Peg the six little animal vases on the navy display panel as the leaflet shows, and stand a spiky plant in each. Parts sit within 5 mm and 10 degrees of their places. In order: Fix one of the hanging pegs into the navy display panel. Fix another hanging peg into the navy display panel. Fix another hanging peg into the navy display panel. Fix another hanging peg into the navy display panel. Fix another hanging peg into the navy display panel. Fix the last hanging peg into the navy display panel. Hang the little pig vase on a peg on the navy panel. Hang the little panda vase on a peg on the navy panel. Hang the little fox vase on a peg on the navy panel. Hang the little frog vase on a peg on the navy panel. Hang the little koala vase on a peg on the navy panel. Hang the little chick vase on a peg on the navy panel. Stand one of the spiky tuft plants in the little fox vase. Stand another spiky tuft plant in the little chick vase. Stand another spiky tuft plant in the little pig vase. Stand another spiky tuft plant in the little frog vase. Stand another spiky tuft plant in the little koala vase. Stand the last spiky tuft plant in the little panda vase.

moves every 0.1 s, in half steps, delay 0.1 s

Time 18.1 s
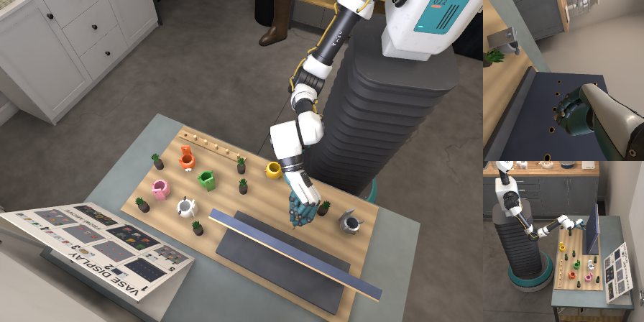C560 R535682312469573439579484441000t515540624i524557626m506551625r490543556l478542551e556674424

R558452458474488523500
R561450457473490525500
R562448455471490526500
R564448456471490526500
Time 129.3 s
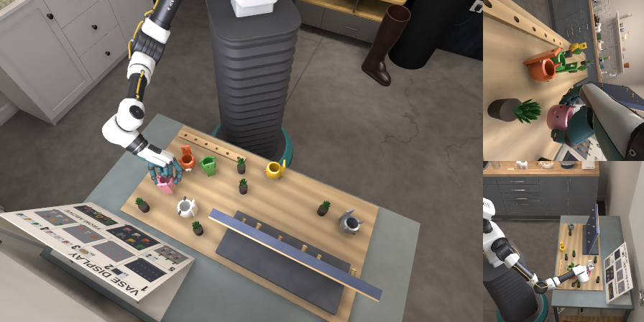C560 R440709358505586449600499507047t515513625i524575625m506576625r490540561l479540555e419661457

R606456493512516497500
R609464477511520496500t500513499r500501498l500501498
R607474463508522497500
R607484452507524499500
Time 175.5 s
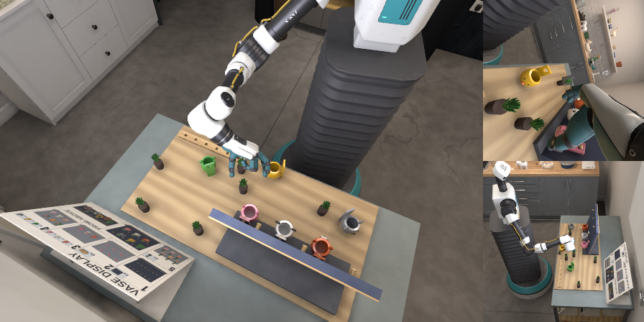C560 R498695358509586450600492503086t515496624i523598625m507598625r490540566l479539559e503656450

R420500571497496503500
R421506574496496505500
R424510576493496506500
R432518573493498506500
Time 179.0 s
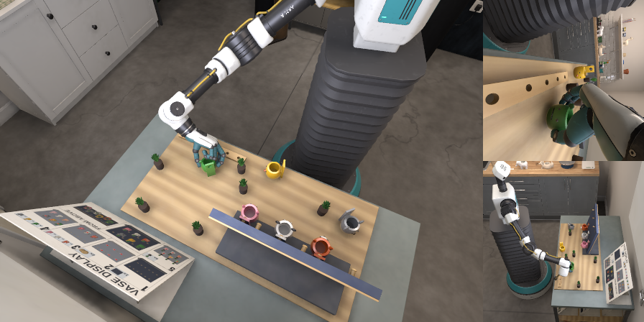C560 R468721378504581441600500507050t515513624i524577625m506578625r490540566l479539559e500651447

Rm500495500
Rt500502500i500498500m500499500
Rt500509499i499496499m500499499r500500499l500501499
Rt500513499i499494500m500497499r500500497l501500497
Rt500513499m500496499l501500497
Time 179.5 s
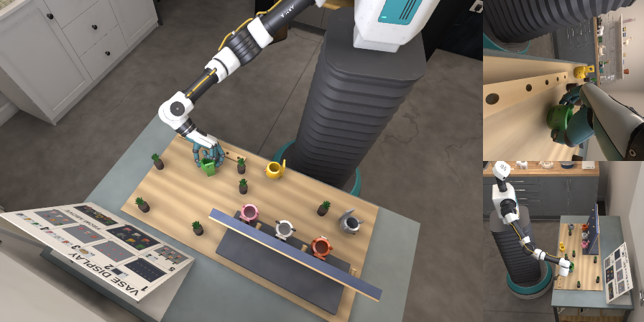C560 R468721378504581441600500507048t515514624i524577625m506577625r490540565l479539558e500651447

Ri500493500m500494499r500500497l501501497
Ri500493499r500500497l501500497
Rl500500498
Rr500500497l500500498
R503486499
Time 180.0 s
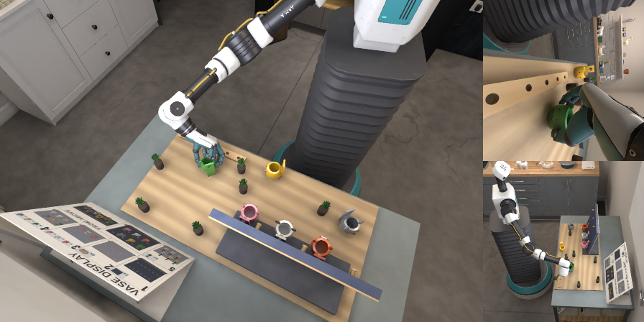C560 R468721378504581441600500507047t515514625i524576626m507576625r491540560l479539554e500651447

R504468495502502501500t501513498i499494499r499501497l500501498
R508452482506506501500
R518442460511512500500
R527436440515518500500r500501499l500501499
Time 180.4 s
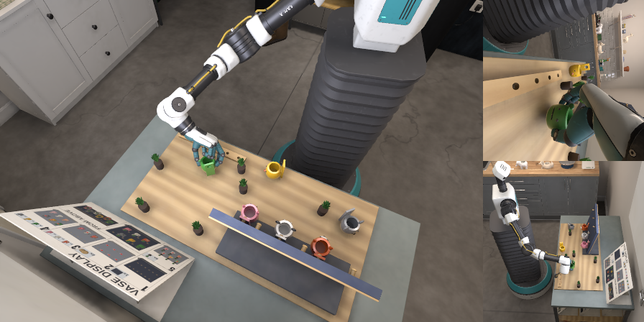C560 R468715375502583444600500504047t515515624i524577625m507576625r490541557l479540552e499651450

R533430427517522501500
R537424422516524503500
R542420422516524503500r500501499l500501499
R548420427514526502500
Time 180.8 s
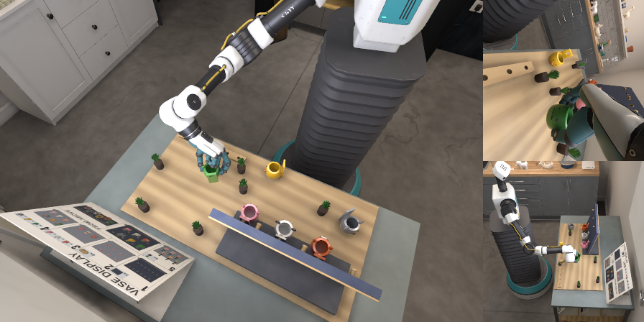C560 R474701360493589454599502489047t516515624i524577625m507576625r490542557l478541551e500651446

R551418431514530504500
R550420437513530506500
R549424445509526504500
R545432454507524503500
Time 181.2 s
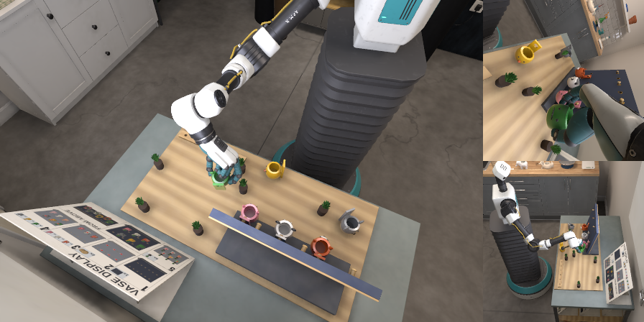C560 R484685346482592466595507469047t516515624i524577625m507576625r490542556l478542551e506654436

R538442464507522503500
R528458477505516502500
R515478491
hold
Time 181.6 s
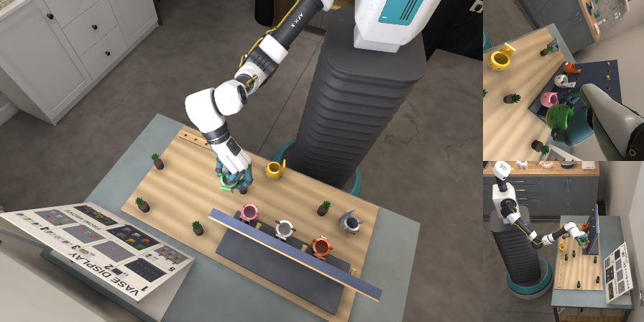C560 R490675340477593473590510457047t516515624i524577625m507576625r490542556l478542551e512654426

hold
hold
hold
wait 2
R503496503
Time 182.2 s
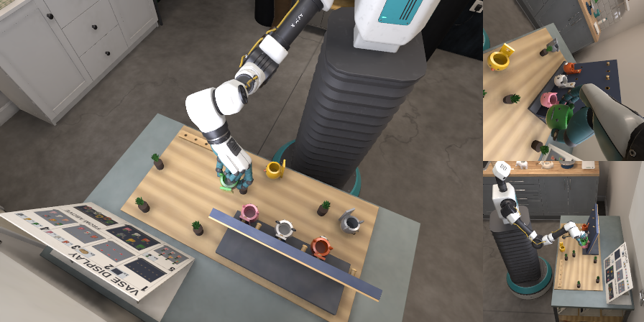C560 R490675340477593473590510457047t516515624i524577625m507576625r490542556l478542551e512654426

hold
hold
hold
B501503500
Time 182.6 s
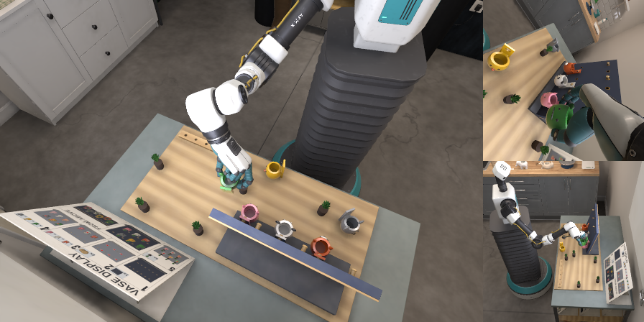C560 R490675340477593473590510457047t516515624i524577625m507576625r490542556l478542551e512654426

B503510500
B506522500
B509533501
B511544501
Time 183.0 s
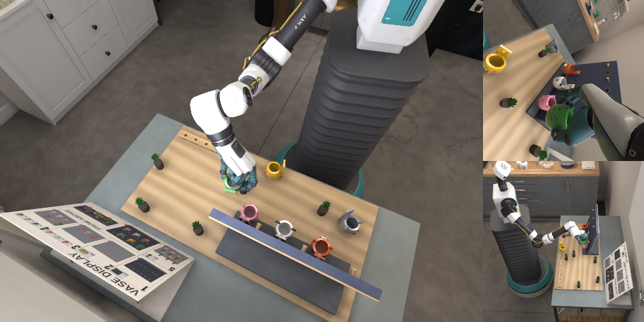C560 R497675336477593473590510457047t516515624i524577625m507576625r490542556l478542551e520655422

B513552501
B515558501
B517561501
B517564501
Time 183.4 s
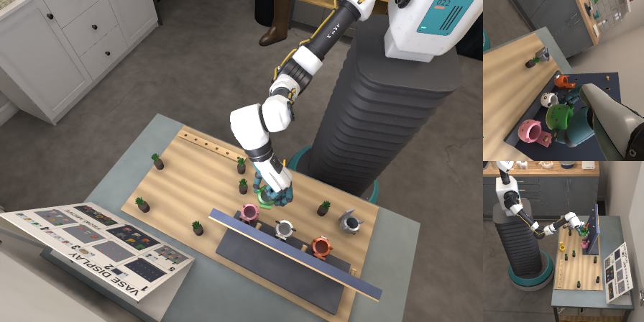C560 R521675324477593473590510458047t516515624i524577625m507576625r490542556l478542551e542655410

B517564501
B516561501
B515556501
R500496504 B513550501
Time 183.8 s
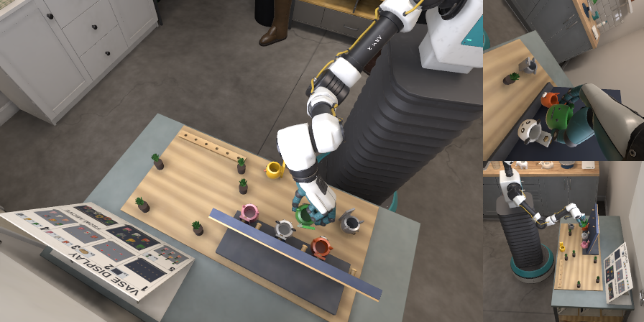C560 R545675312477593473590510458047t516515624i524577625m507576625r490542556l478542551e566654398

B510540501
B507529500
B505518500
hold
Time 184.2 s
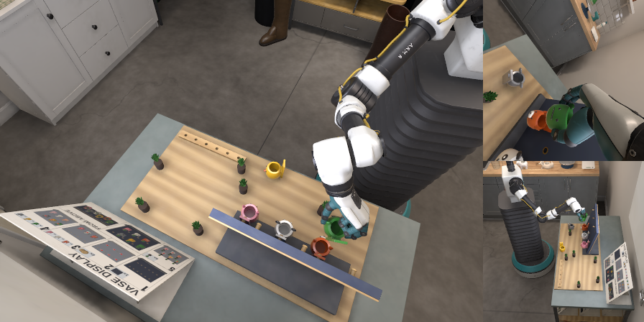C560 R558675306477593473590510458047t516515624i524577625m507576625r490542556l478542551e577654393

hold
hold
hold
hold
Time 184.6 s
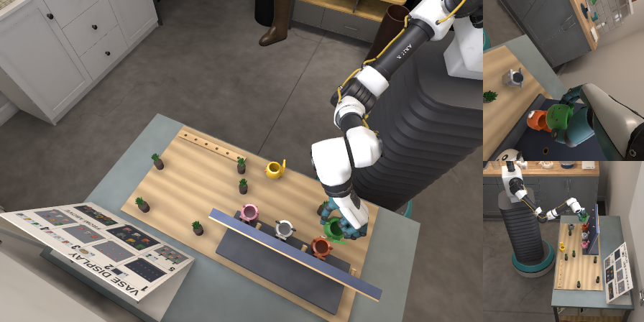C560 R556676306477593473590510458047t516515624i524577625m507576625r490542556l478542551e578654392

hold
hold
hold
hold
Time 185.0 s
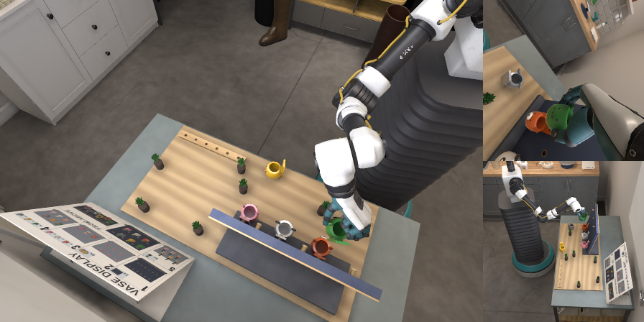C560 R558675305477593473590510458047t516515624i524577625m507576625r490542556l478542551e579655392

R507490494498506499500
R516484483498512499500
R527476470498518499500
R532470464497524501500
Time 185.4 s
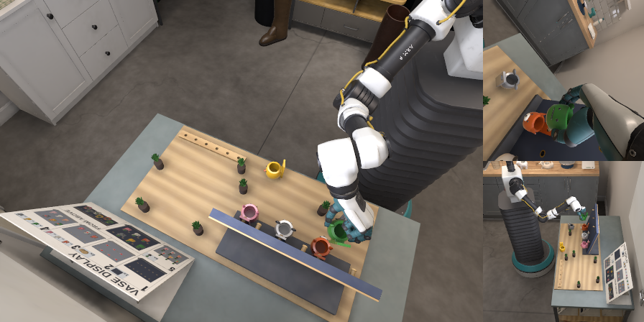C560 R559674303476593473588509453047t516515624i524577625m507576625r490542556l478542551e580655391

R532468462496526500500
R530470463495526498500
R517478466496520498500
R506490472498512499500
